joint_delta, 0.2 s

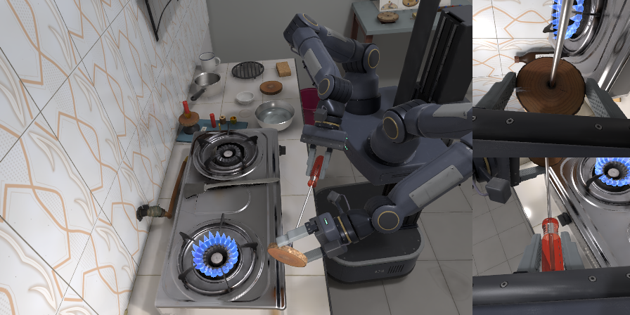R joints -33 66 54 77 96 -50 46, 378 356 269, 35 60 -72, 87 -50 0, 25. L joints 103 34 67 105 84 14 -57, 485 549 227, 93 6 -35, -35 1 -94, 92. Torso joints 480. Base. Camera 569 955 932, 1 -73 -69, -99 8 -11

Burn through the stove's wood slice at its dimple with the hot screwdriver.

R499502498496497502502475 L502497501504497505503490 B500500500
